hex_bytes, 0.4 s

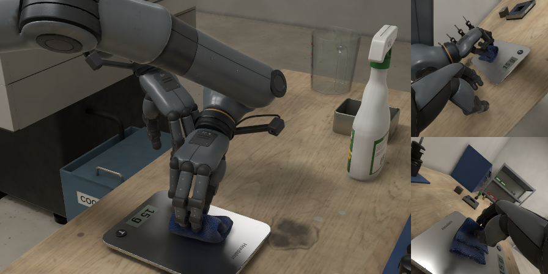R -18 480 674, -16 90 -39, -38 -43 -82, 5, tips 17 39 121, 25 62 124, 6 61 125, -14 42 56. L -71 459 859, -3 100 2, -72 -4 70, 39, tips 17 -19 124, 26 -75 125, 6 -75 125, -15 -75 121. Camera 536, 0 45 89, 100 1 0

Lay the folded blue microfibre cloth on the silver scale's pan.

80480C7FF7F180080EFFF800800800800800800800800800800800800800800800800800800963800800800800800800800800800800800800
